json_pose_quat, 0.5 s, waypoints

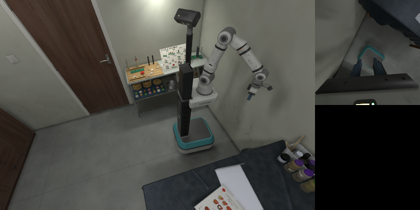R 305 -295 1114, 0 0 -100, -76 -65 0, 34. Base. Camera -508 -980 2014, 5 67 -74, 98 -18 -11
{"arm": {"position": [0.305, -0.295, 1.114], "rotation": [0.000, 0.908, -0.419, -0.001], "gripper": 0.034}, "base": [0.000, 0.000, 0.000]}

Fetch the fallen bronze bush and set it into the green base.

{"arm": {"position": [0.307, -0.297, 1.112], "rotation": [-0.001, 0.908, -0.419, 0.000]}, "base": [0.087, -0.006, -0.188]}
